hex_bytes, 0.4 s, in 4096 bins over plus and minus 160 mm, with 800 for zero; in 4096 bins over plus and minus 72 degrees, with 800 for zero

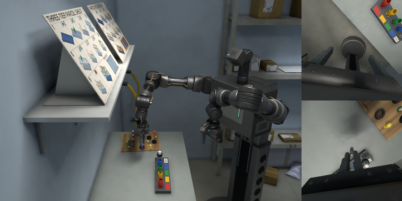R -62 906 1519, 0 100 0, 50 0 87, 13. L 316 774 1250, 0 100 0, -50 0 87, 110. Base. Camera 1060, 0 37 93, 100 1 0

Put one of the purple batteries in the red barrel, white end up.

4465227B17FD802801E80800800800800800800000800800800
